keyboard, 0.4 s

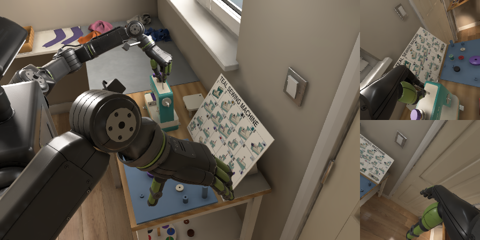R 7 419 314, 0 100 0, 96 0 29, 96, tips 15 -12 123, 21 106 124, 4 106 125, -13 107 122, -28 104 102. L -79 676 1065, 7 100 -6, -89 9 46, 0, tips 16 -37 124, 17 -53 126, 7 -45 63, -10 -43 56, -22 -42 51. Base. Camera 930, -1 64 77, 100 1 0

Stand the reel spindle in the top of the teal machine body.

L> f8 s1
